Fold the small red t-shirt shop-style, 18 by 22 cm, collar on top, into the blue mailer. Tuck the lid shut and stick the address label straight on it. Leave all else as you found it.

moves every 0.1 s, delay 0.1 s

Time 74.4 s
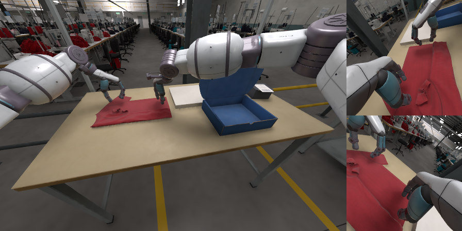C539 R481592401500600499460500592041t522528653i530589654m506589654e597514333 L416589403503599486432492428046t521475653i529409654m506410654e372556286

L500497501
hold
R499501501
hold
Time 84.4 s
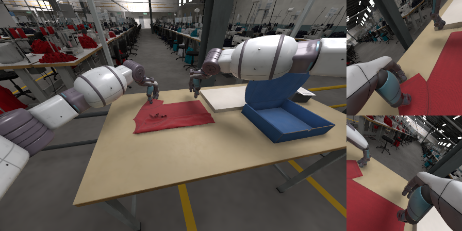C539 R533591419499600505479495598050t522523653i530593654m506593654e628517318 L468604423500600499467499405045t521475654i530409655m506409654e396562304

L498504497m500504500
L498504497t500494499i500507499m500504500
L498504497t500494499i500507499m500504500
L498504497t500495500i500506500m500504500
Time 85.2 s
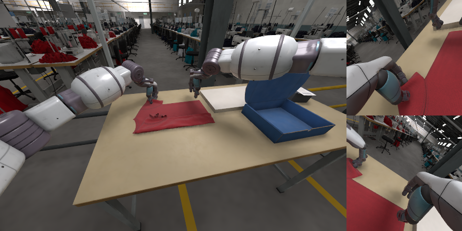C539 R533591419499600505479495598050t522523653i530593654m506593654e628517318 L467604420500600499467499405024t521464653i530421654m506419654e393562302

L499504497t500496500i500505500m500505500
L499504497t500496500i500505500m500505500
L498504497t500496500i500505500m500505500
L498504497t501496500i500506500m500505500
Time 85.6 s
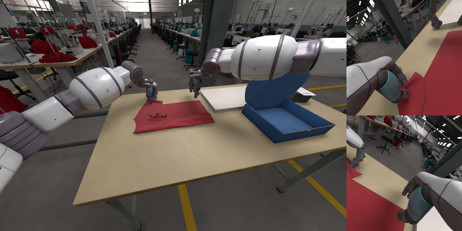C539 R533591419499600505479495598050t522523653i530593654m506593654e628517318 L467604419500600499467499405013t521459653i530427655m506424654e392562301

L498504497t500496500i500506499m500505500
L498504497t500496500i500507499m500505500
L498504496t500496500i500506499m500505500
L498504497t500497500i500505500m500505500
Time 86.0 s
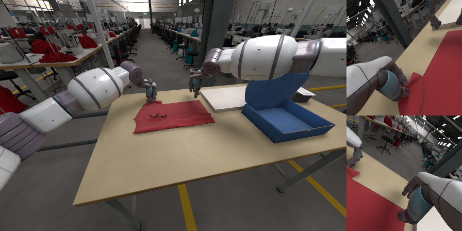C539 R533591419499600505479495598050t522523653i530593654m506593654e628517318 L466604418500600499467499405002t521454653i530433655m506430654e391563300

L498504498t500496500i500506499m500505500
Lt501495500i499502499m500506499
Lt501498500i499504499m500502499
Lt502487496i499512496m500505497
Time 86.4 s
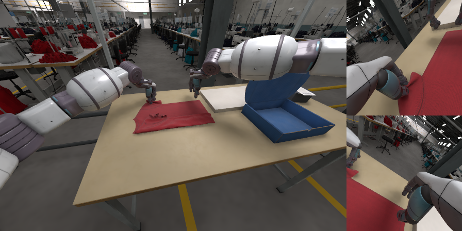C539 R533591419499600505479495598050t522523653i530593654m506593654e628517318 L466604417500600499467499405000t521453654i530434656m506434655e390563300

Lt503476490i499520492m501509495
Lt504468486i498525489m501512494
hold
hold
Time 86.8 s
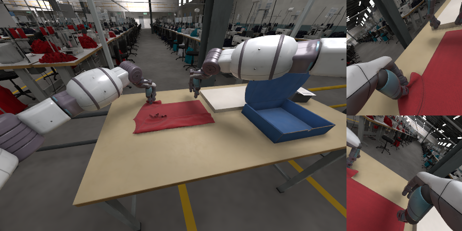C539 R533591419499600505479495598050t522523653i530593654m506593654e628517318 L466604417500600499467499406000t521452653i531435656m506436654e390563300

hold
Li496522490
R501503501t500504500i500497500m500497500
R503508502498501500500t500505500i500495500m500495500
R504512503497501499500t500505500
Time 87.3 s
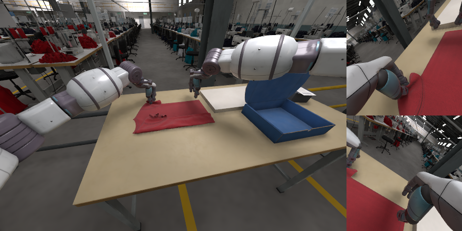C539 R533591419499600505479495598049t522524653i530592654m506593654e628517318 L466604417500600499467499405000t519452653i530436655m505436654e390563300

R504513504496500499500t500504500i500495500m500495500
R504512504497500499500t500503500i500496500m500496500e498507503
R505512503497500500500t500499500i501500500m500501500
R504512502497500500500t500505499i500497499m500499499
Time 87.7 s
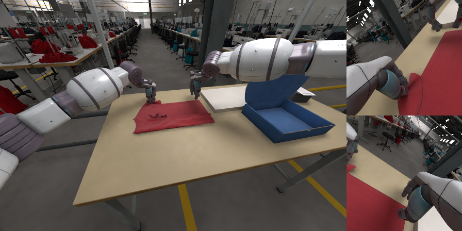C539 R535596420500600500479500598037t522529653i530586654m506586654e626518320 L466604417500600499467499406000t519452653i530436655m505436654e390563300

R502512502t499500500i500499500m500499500
R500513501i499500500m500500501
R499513500t500506499i500496499m500498500
R500510501t501515497i500491498m500495499
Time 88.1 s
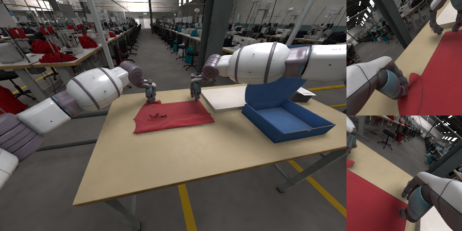C539 R536601421500600498479502598035t521530653i530585654m506586654e626520321 L466604417500600499467499406000t519452653i530436655m505436654e390563300

Rt500499501i500502501m500499500
Rt500500501i500500501m500498500
R499500500t500492502i500505502m500502501
Ri500502500
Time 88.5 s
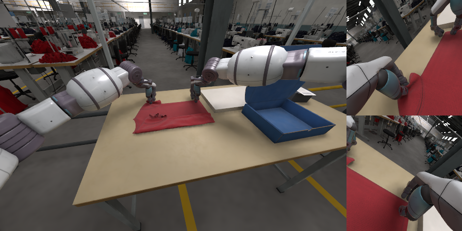C539 R536603421500600498479502598028t521535653i530583654m506584654e626521321 L466604417500600499467499406000t519452653i530436655m505436654e390563300

R500502501
R500503501
R500504500t500499500
R499504500
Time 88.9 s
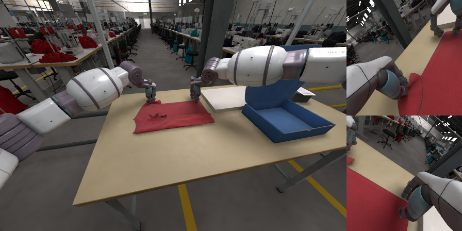C539 R536603421500600498479502598033t522532653i530585654m506585655e626521321 L466604417500600499467499406000t519452653i530436655m505436654e390563300

R500504501
R500504501
R500505500
R499505500
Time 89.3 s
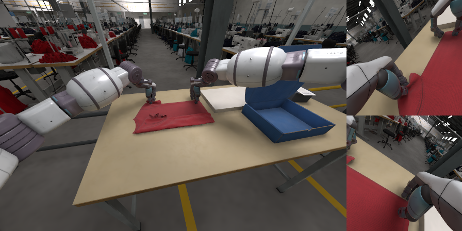C539 R536605421500600498479502598033t522531653i530585654m506585655e625522321 L466604417500600499467499406000t519452653i530436655m505436654e390563300

hold
R500505501
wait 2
R500505500t500504500i500497500m500496500
R501505499t500505500i500496500m500495500
R501505497i500496500m500494500
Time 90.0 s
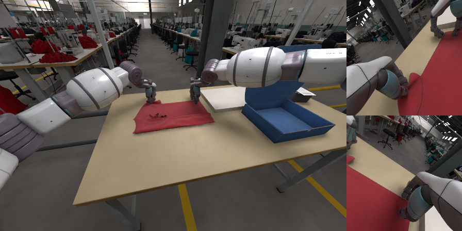C539 R536605421500600498479502598033t521531653i530584654m506584655e625522321 L466604417500600499467499406000t519452653i530436655m505436654e390563300

R501505497t501505500i500496500m500494500
R501505498t500505500i500496500m500494500
R501504498i500496500m500494500
R501505498t501504500i500496500m500494500
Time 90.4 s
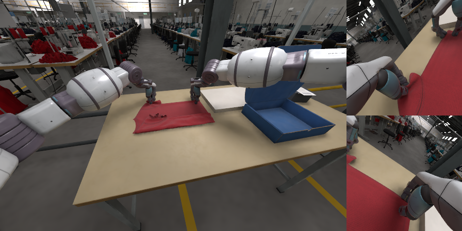C539 R536605420500600498479502598021t521537653i530579654m506576655e626522321 L466604417500600499467499406000t519452653i530436655m505436654e390563300

R501505498t501505500i500496500m500494500
R502504498i500495500m500494499
R502505497t501505500i500495500m500494499
Rt501505500i500495500m500494500
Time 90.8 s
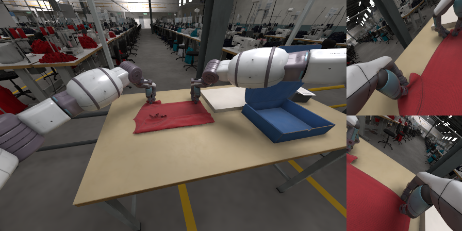C539 R536605418500600498479502598010t521542653i529574655m506569655e627522320 L466604417500600499467499406000t519452653i530436655m505436654e390563300

R501504498t500504500i500495500m500495500
R501505498t501505500i500495500m500495500
R502505497t501505500i500495500
Rt501505500i500494500
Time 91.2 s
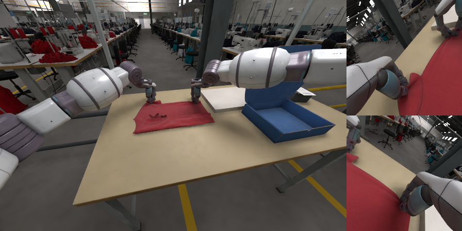C539 R536605417500600498479502598000t521546653i529568655m506564655e628521320 L466604417500600499467499406000t519452653i530436655m505436654e390563300

R501505499t500505500i500494499
Rt500506500i500494499
Rt501513496i500490496m501494497
R501505500t503524490i499482493m501490495
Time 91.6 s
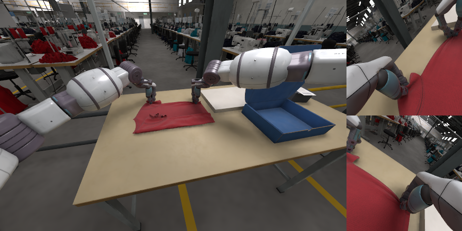C539 R537605417500600498479502598000t521549654i530566656m505563656e628521319 L466604417500600499467499406000t519452653i530436655m505436654e390563300

Rt504533485i498476489m501487493
hold
Ri498477490
hold
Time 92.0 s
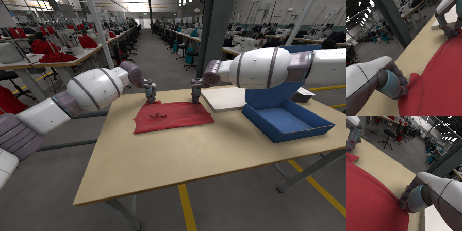C539 R537605416500600498479502598000t521551654i532562655m504559654e628521319 L466604417500600499467499406000t519452653i530436655m505436654e390563300

Ri497480491
hold
Rm503492495
Ri499479490
hold
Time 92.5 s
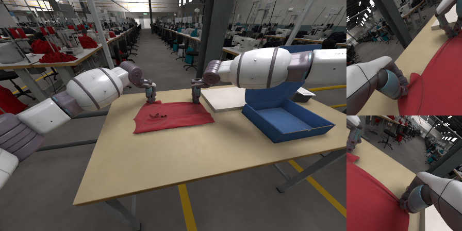C539 R537605416500600498479502598000t520551654i529562655m504559654e628521319 L466604417500600499467499406000t519452653i530436655m505436654e390563300

hold
Rm501490495 L499503500
R500502500 L499499499
R500499499 L500495498
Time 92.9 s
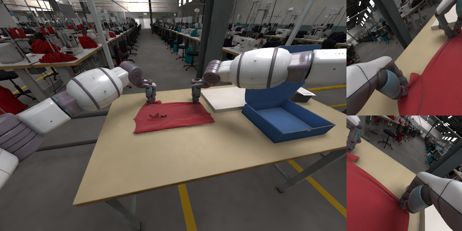C539 R537605416500600498479502598000t520551653i529562655m506560654e628521319 L466604417500600499467499405000t519452653i530436655m505436654e390563300

R501497498 L500491497
R501496498 L501489496501500500500
R500495498500500499500 L501488496
R500494498 L501489496
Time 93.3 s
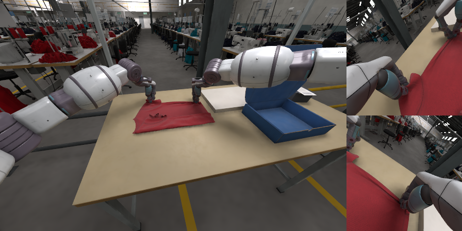C539 R537603415500600498479502598000t520551653i529562655m507560655e629520318 L466600415500600500467500405000t519452653i530436655m505436654e389562299

R500495498501500500500 L501490495501500501500
R501496497503500501500 L502491493503500501500
R501496497503500501500 L502492492503500501500
R501495496503500500500 L502492491503500501500
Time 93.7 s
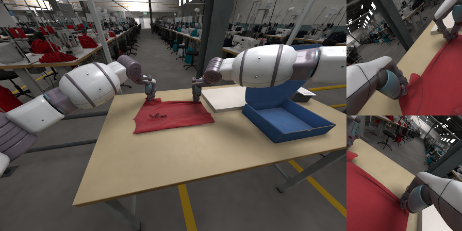C539 R537601414500600500479500598000t520551653i529562655m507560655e630520317 L467596413499600503467502405000t519452653i530436655m505436654e387560298

R500496496503500500500 L502492492503500501500
R501497496503500501500 L502492492503500500500
R501497497503500501500 L502492492503500500500
R501496497503500501500 L501493493503500501500
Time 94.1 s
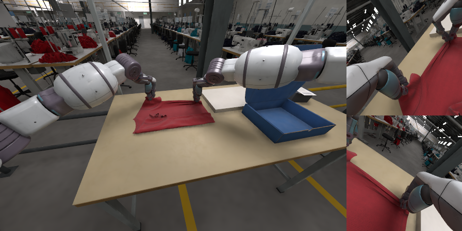C539 R537599413499600505479495598000t520551653i529562655m507560655e632520315 L467593410498600507468506406000t519452653i530436655m505436654e384560296

L501495495e495496497
L501498498501500500500e497496499
hold
hold
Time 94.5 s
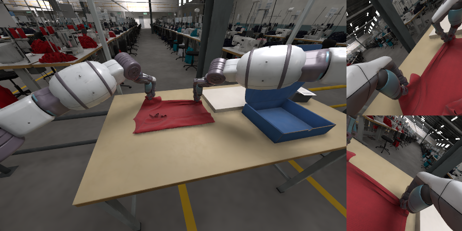C539 R537598412499600507479493598000t520551653i529562655m507560655e634520314 L468591408497599510468509406000t519452653i530436655m505436654e382558295

hold
hold
R500500498502500500500 L501498494502500500500
R501499496503500500500 L502496489504500501500
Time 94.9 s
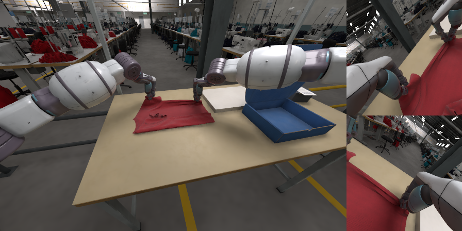C539 R537598412499600507479493598000t520551653i529562655m507560655e634520314 L468591408498599510468509406000t519452653i530436655m505436654e382558295

R501499495503500501500 L503496485505500501500
R500498495504500501500 L504495485505500501500
R501500495504500501500 L504496485504501501500
R501500495503500501500 L503496486504501501500
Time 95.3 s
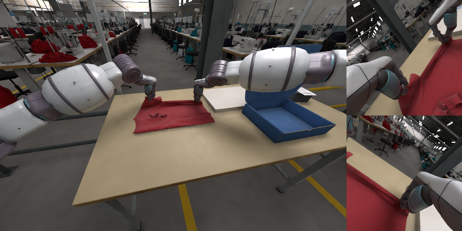C539 R537598411498599512480487597000t520551653i529562655m507560655e636520312 L469589402496598517467515407000t519452653i530436655m505436654e379559292

R501500495503500501500 L503496486504500501500
R500499496504500500500 L503496486505500501500
R501500495505500500500 L503499486505500501500e492501492
R502501494505500501500 L503503486505500501500
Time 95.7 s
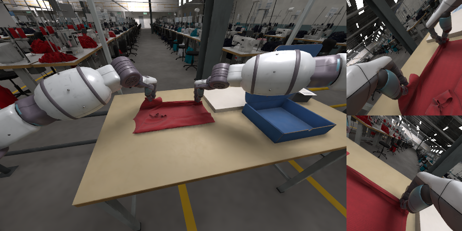C539 R538597409497598518480482596000t520551653i529562655m507560655e639522310 L471587397495597524467521408000t519452653i530436655m505436654e375561289

R502502494506500501500 L504505486505500501500
R501502494506500501500 L504505486506500501500
R501502494506500501500 L503505486506500502500
R501502494506500501500 L503505486506500502500
